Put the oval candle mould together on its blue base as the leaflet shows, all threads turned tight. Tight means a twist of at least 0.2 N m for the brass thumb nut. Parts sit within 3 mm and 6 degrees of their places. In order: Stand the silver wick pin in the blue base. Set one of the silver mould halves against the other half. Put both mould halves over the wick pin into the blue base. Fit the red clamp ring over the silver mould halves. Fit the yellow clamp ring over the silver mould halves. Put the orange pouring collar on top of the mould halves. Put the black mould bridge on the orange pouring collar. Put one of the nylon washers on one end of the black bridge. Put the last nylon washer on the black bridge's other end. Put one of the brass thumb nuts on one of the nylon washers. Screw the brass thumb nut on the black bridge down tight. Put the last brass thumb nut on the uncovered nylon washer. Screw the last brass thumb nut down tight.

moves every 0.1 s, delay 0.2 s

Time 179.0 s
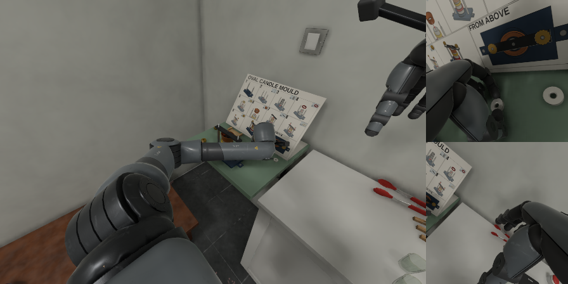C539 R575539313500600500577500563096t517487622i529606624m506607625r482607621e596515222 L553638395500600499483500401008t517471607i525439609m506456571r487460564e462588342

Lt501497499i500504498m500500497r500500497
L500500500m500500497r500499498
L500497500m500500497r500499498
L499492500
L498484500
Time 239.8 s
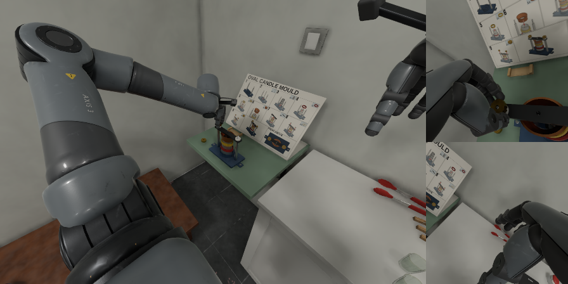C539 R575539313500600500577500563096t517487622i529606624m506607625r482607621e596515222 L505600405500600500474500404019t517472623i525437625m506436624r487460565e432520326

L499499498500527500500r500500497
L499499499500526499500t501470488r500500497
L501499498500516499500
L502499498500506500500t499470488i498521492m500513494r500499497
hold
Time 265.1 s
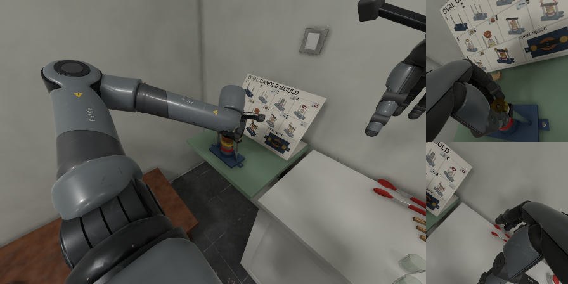C539 R575539313500600500577500563096t517487622i529606624m506607625r482607621e596515222 L523600381500600501464501407017t517472623i525437624m506439624r487459557e429533332

L498500497499533499500
L498500497500532500500
L498500498500531501500
L498500498500531501500
L498500498500530500500
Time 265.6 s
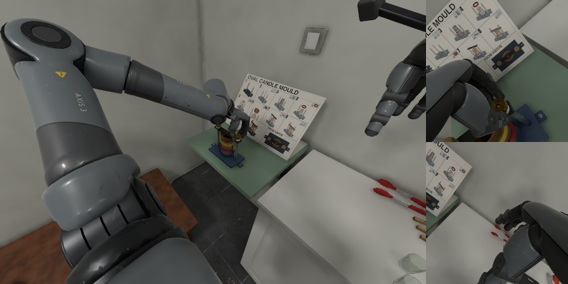C539 R575539313500600500577500563096t517487622i529606623m506607625r482607621e596515222 L523600381500600501413500450017t517472623i525436625m506439624r486458557e429520325

L498500498499529500500
L498500497499527500500
L498500497500524500500
L498500497500522501500
L497500498500519501500
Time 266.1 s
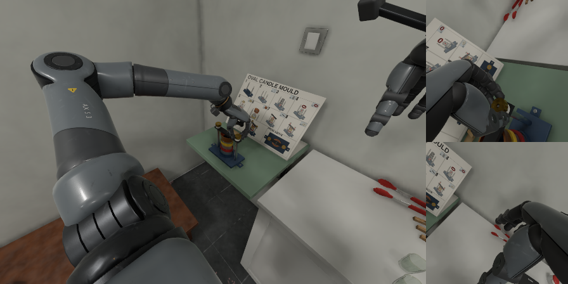C539 R575539313500600500577500563096t517487622i529606624m506607625r482607621e596515222 L523600381501600500400501495017t518471623i525436625m506439624r486458557e428530330

L497500498499513501500t501472490r500499500
hold
L497500498500502500500
hold
hold
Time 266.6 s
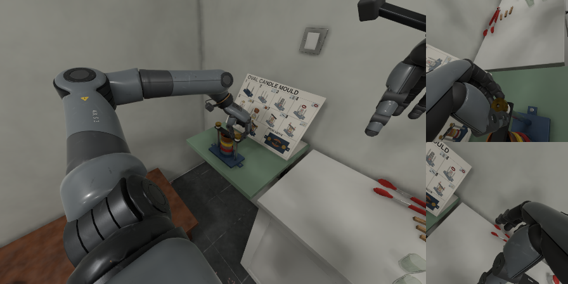C539 R575539313500600500577500563096t517487622i529606624m506607625r482607621e596515222 L523600381501600500402501518017t518471623i525436625m506439624r486457557e430537335

L497499498500516501500
L497499499500529501500
L497499499500521501500
L497499499500508501500
hold
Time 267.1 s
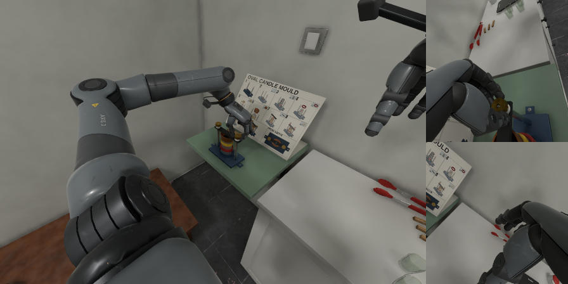C539 R575539313500600500577500563096t517487622i529606624m506607625r482607621e596515222 L523600381501600500410501543017t518471623i525436625m506439624r486457557e433545339

hold
L497499499500512500500
L497499499500522500500
L497499499500517501500
hold
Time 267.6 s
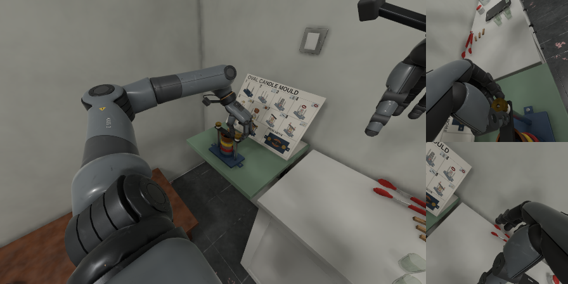C539 R575539313500600500577500563096t517487622i529606624m506607625r482607621e596515222 L523600381501600500418501557017t518471623i525436625m506439624r486457557e437550342

Lt500473489i499519493
hold
L496499499500503500500
L496499500500516500500
L496499500500527501500
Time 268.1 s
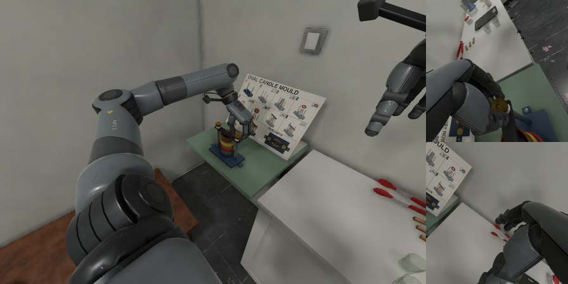C539 R575539313500600500577500563096t517487622i529606624m506607625r482607621e596515222 L523600381501600500422501563017t517471623i525436625m506439624r486457557e438552343

L497498500500521501500
hold
L496499500
hold
Lt500479493i499514495m500513494
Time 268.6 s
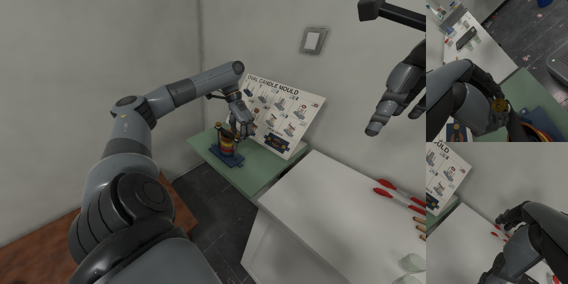C539 R575539313500600500577500563096t517487622i529606624m506607625r482607621e596515222 L523600381501600500441501581017t517471623i525436625m506439624r486457557e446557346

Lt500493498i500505498m500504498
Lt500501500i500499500m500499500
Lt500501500i500499500m500499500
Lt500502500i500499500m500499500
Lt500502500i500499500m500499500
Lt500505500i500496500m500495499r500501501
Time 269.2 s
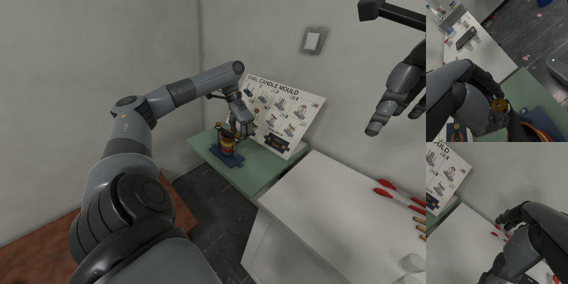C539 R575539313500600500577500563096t517487622i529606624m506607625r482607621e596515222 L523600381501600500441501581022t517473623i525433625m506436625r486457557e446557346

Lt500507500i501492499m500490498r500501505
L499500500t500505500i501494499m500490498
Li500497500m500493500r500501505
R501500499 L501500499500499500500t500501501m500499501r500501505
L502500498500490500500m500502501
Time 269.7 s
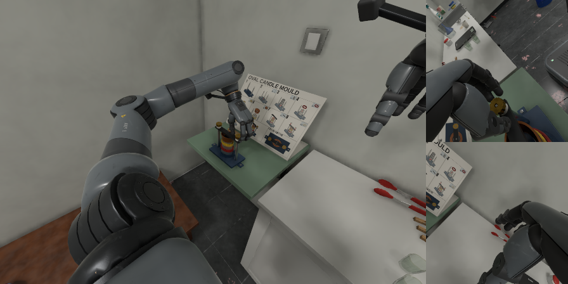C539 R575539313500600500577500563096t517487622i529606623m506607625r482607621e596515222 L523600382500600500441500581038t517480623i526426624m506424624r487458562e446557346

L502499498500481500500r500501503
L500499499500475500500r500501502
L499499499500471500500e476474487
L500500499500467500500
L500500500500464499500
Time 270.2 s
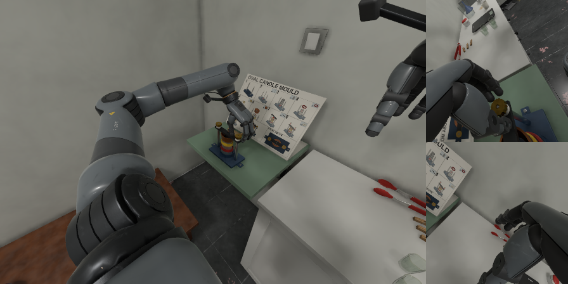C539 R575539313500600500577500563096t517487622i529606624m506607625r482607621e596515222 L523600381500600500420500559038t517480624i526426625m506426625r487460566e440553343

L500500500500459499500
L500500500500456500500
R499500500 L499500500500459500500
L500500500500464500500
L500500500500467500500
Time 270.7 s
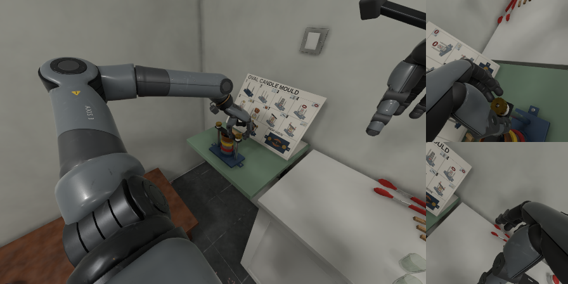C539 R575538313500600500577500563096t517487622i529606623m506607625r482607621e596515222 L523599382500600500402500482037t517480624i526426625m506426625r487460567e429529330

L501500500500468499500
L501500499500468499500
L501500499500467500500e500499501
L501499500500463500500
L501499502501458499500
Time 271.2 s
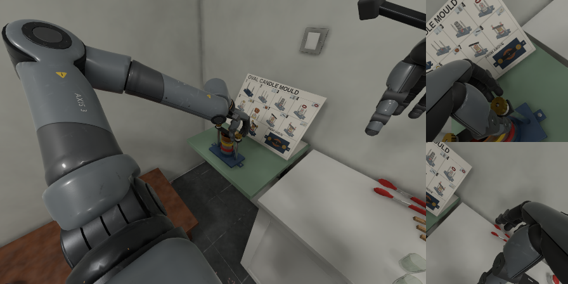C539 R575538313500600500577500563096t517487622i529606624m506607625r482607621e596515222 L523600381499600499426499433037t517480624i526426625m506426625r487460567e431519325

R500500501 L500500502501457500500e496562529
L499499502501459500500
L500499501500464500500
L500501500500469501500e523543520
L501500499500472501500
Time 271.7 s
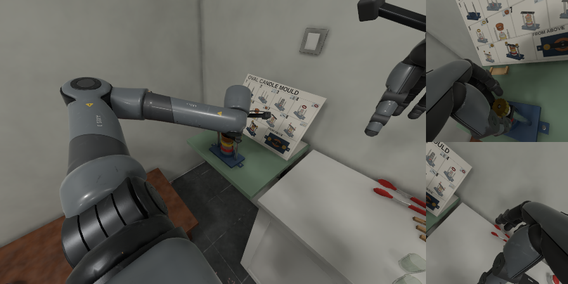C539 R575539313500600500577500563096t517487622i529606624m506607625r482607621e596515222 L523600382501600500493500400037t517480624i526426625m506426625r487460567e430543336

L501499499500475501500
R500500499 L501501499499484501500
L500501500499494500500
L499500500500499500500
hold
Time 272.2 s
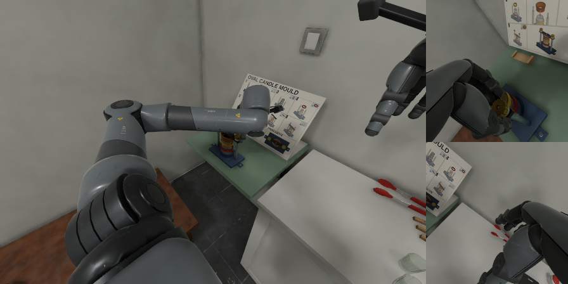C539 R575539313500600500577500563096t517487622i529606623m506607625r482607621e596515222 L523600382500600500535500406037t517480624i526426625m506426625r487460567e441559344

hold
hold
L501501500t500498500i500502500m500501500
Lt500494500i499505500m500505500
L500501500i499506500
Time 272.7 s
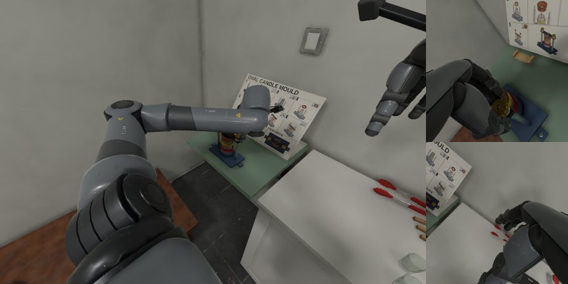C539 R575539313500600500577500563096t517487622i529606624m506607625r482607621e596515222 L523600382500600500535500406037t517480624i526426625m506426625r487460567e441559344

Lt500495500i499506500m500505500
Lt500498500i499506500m500505500
Lt500500499i499506500m500505500
Li499506500m500505500
Li500501500m500505500
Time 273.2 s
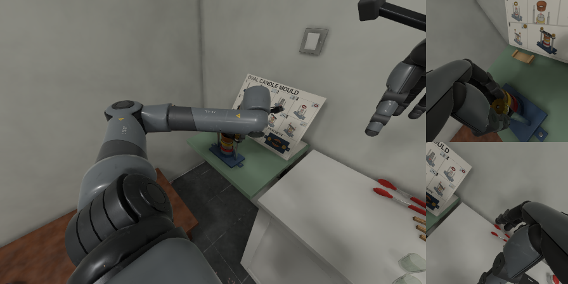C539 R575539313500600500577500563096t517487622i529606623m506607625r482607621e596515222 L523600382500600500534500406024t517475624i525436625m506434625r487460567e441560344

Lm500505500
Lm500505500
Lt501492499i499507498m500503498
Lt501483496i499512496m500507496r500500497
Lt502477494i499514496m500510495
L501499498500508500500i499513496r500500497
L501499497500520500500t503477493i499514495m500510495r500500497
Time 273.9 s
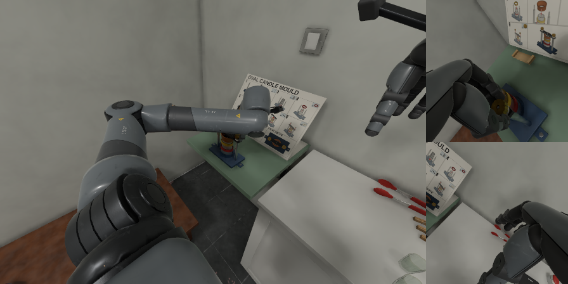C539 R575539313500600500577500563096t517487622i529606623m506607625r482607621e596515222 L523600382500600500534500406020t517475623i525438625m506439624r487460566e441560344

L501500497500526500500t502477493i499515495m500511495r500500497
L501500497500527500500t501474491i499518494m500512494r500500497e478466486
L501500497500520500500t500472490i498520493m500513494r500500497
R502500498 L502500497500509500500t500471489i498521492m500514493
Lt499472489r500499498
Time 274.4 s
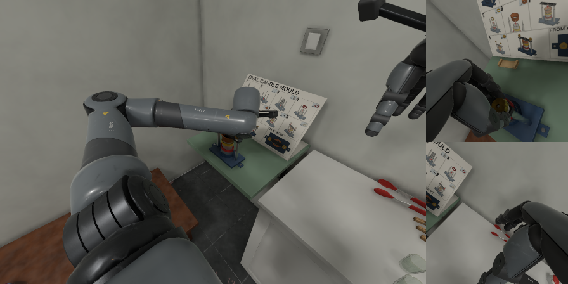C539 R575539313500600500577500563096t517487622i529606624m506607625r482607621e597515222 L523600381500600500501500400018t519473623i525437625m506440624r487460561e433550339

Lr500499498
hold
L502500498499509500500
L502500498499520500500t499472489r500499499
L502500498500519500500
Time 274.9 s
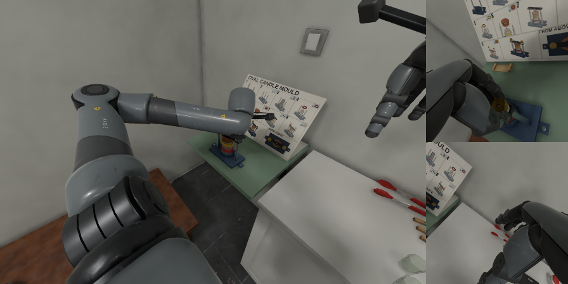C539 R575539313500600500577500563096t517487622i529606624m506607625r482607621e597516222 L523601381500600501493500400017t519472623i525436625m506440624r487459557e431545337

hold
R501500500
L501499497499501499500
hold
hold
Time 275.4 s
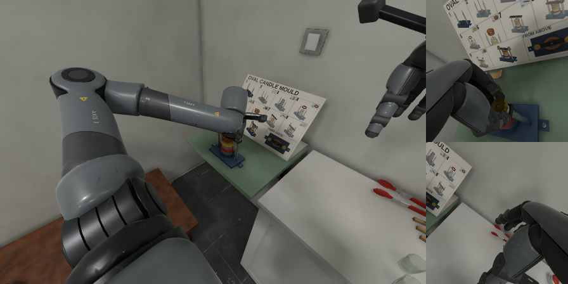C539 R575539313500600500577500563096t517487622i529606624m506607625r482607621e597516222 L523601381500600500473500404017t519472623i525437625m506440624r487458557e429536333

L501500497500516500500
R500499499 L501500497500529500500t498472489m500514494r500499500
L500499497500522500500
hold
hold
